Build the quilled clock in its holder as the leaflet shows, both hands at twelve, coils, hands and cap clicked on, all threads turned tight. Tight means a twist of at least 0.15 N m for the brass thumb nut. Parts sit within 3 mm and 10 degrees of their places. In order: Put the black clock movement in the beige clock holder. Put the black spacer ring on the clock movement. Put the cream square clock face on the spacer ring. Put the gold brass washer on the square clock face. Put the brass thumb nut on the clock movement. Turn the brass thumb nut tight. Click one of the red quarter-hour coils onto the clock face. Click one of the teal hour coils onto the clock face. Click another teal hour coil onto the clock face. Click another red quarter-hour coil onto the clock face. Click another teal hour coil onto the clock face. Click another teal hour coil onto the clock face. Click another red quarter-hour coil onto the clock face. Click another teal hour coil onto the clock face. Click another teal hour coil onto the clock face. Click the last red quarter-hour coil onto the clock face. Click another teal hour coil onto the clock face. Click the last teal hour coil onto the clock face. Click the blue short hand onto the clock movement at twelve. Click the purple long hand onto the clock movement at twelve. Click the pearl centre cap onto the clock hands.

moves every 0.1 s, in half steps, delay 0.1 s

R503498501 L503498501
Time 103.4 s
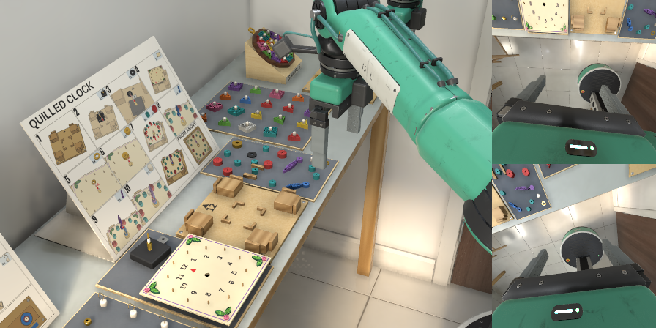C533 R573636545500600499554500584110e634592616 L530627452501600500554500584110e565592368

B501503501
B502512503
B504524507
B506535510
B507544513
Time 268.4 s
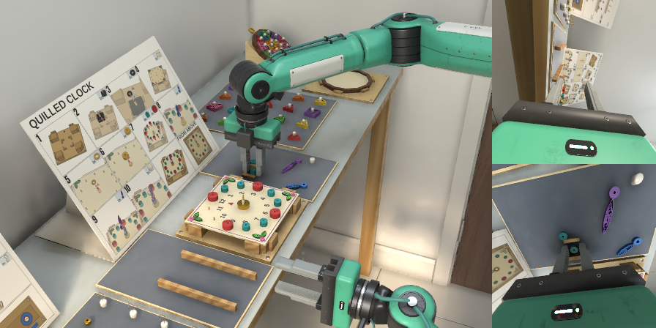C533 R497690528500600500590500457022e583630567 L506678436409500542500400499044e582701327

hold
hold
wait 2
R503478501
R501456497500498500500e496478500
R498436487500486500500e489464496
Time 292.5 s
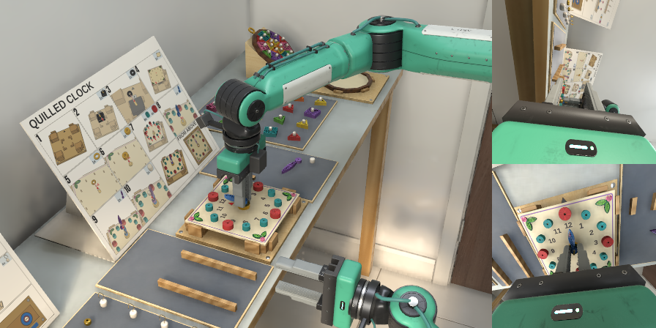C533 R492682490499600499547501588014e565625549 L507678436409500542500400499044e582701327

R502492499
R502490499
hold
hold
hold
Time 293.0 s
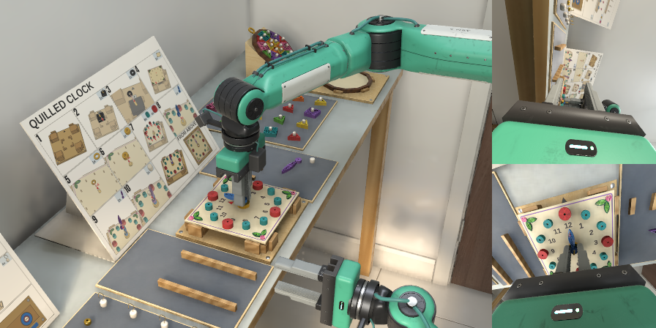C533 R492681490500600499547501588014e565624549 L506678436409500542500400499044e582701327

R503500501
R503504501
hold
R503502501500500500510
R503502501500500500505
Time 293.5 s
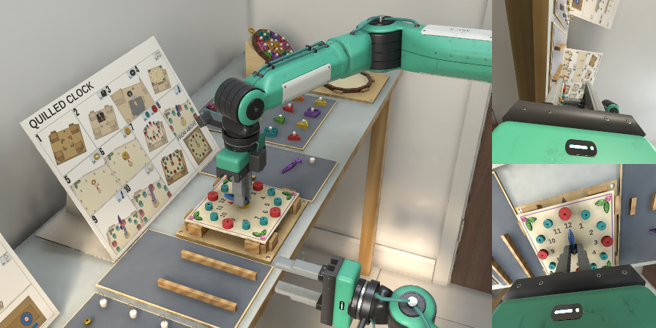C533 R492681490499600499547501588014e566624549 L506678436409500542500400499044e582701327

hold
hold
R504496498
R502484499
R503472501
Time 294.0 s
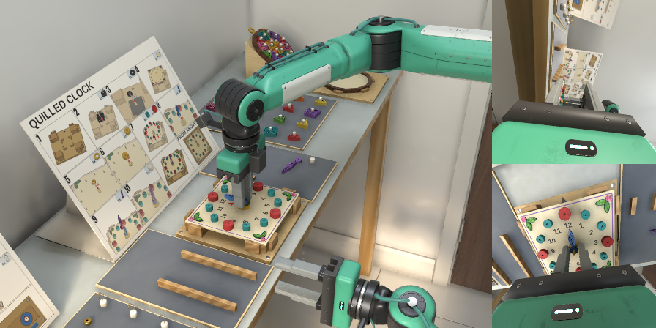C533 R492681490500600499547501588019e565624549 L506678436409500542500400499044e582701327

R503464501e497478499
R504462503500498500500e498472501
R513466518500492500500e510480515
R526478539500482500503
R541486565500466500500
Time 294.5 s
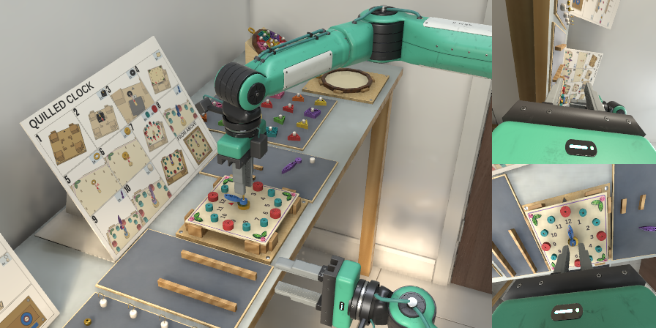C533 R494673492500600499543501590019e568619553 L506678436409500542500400499044e582701327

R554496582500454500500
R558498590500448500500
R559500591502446499500e570498564
R559500591502444499500e572494560
R560502589499444498500e574500555
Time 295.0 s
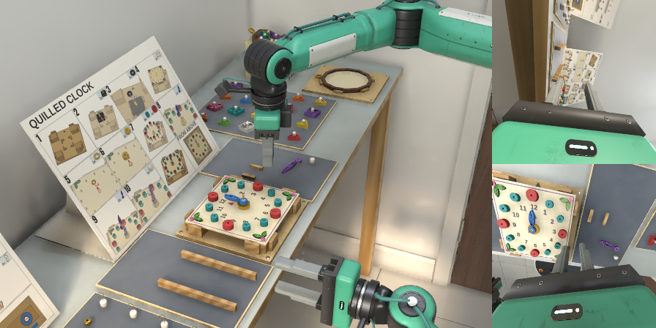C533 R508672516499600499497501600022e587619572 L506678436409500542500400499044e582700327

R558504590499446498500e573502548
R556510586502444499500
R544532565502444499500
R527548540500448500500
R513548518500456500500
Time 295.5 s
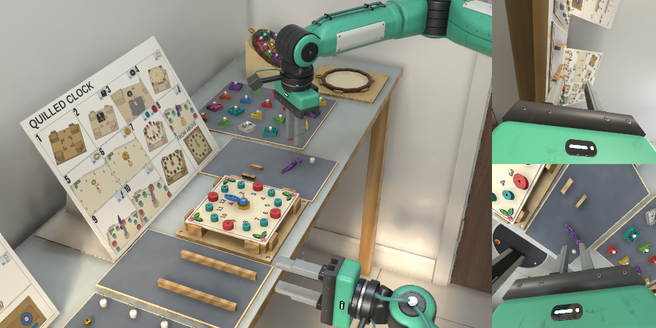C533 R522677537500600499447501585022e605622582 L507678436409500542500400499044e582701327

R504534503500468500500
R501522497502482499500
R502512499
R502506499
hold
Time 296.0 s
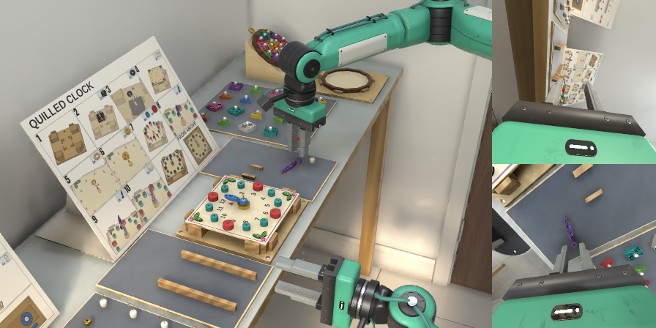C533 R523685539500600500430500572022e606624582 L506678436409500542500400499044e582701327

hold
hold
hold
R502512499
R502524499
R502522499
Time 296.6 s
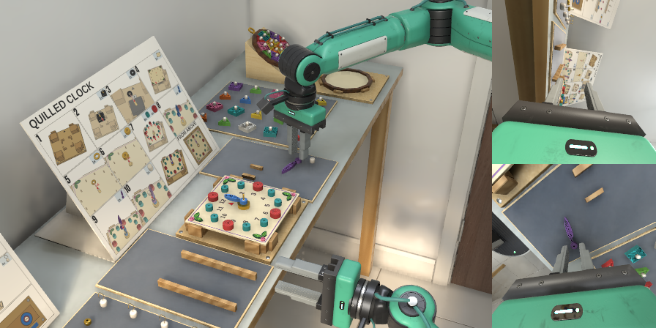C533 R523688539500600499431501572022e605626582 L506678436409500542500400499044e582701327

R500512500
R502506499e497498499
R501502497
hold
hold
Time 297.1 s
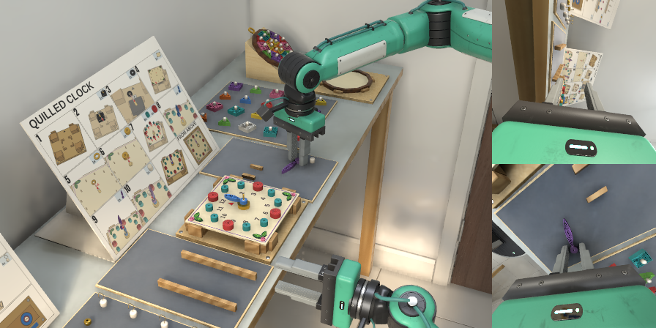C533 R522691539500600500431500572022e605626582 L506678436409500542500400499044e582701327

R502498499498500501478
hold
hold
hold
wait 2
R502480499
